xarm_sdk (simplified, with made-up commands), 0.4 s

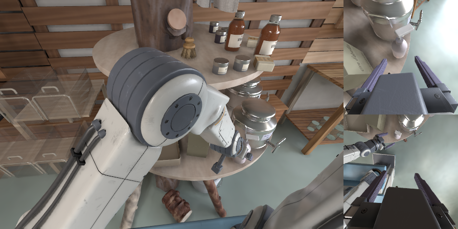R 461 -398 522, 0 0 -100, 0 -100 0, 80. L 588 -298 119, 36 -52 -78, -73 -67 11, 80. Camera 244 -8 637, 75 -8 -66, -10 -99 0
right.set_servo_cartesian([461.1, -397.7, 521.8, 180.0, 0.0, 0.0])
right.set_gripper_position(850)
left.set_servo_cartesian([588.4, -297.9, 119.1, 172.2, -38.3, -42.8])
left.set_gripper_position(850)

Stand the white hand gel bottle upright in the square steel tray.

right.set_servo_cartesian([461.2, -397.9, 521.8, 180.0, 0.0, 0.0])
left.set_servo_cartesian([621.1, -337.5, 67.9, 180.2, -47.2, -48.9])
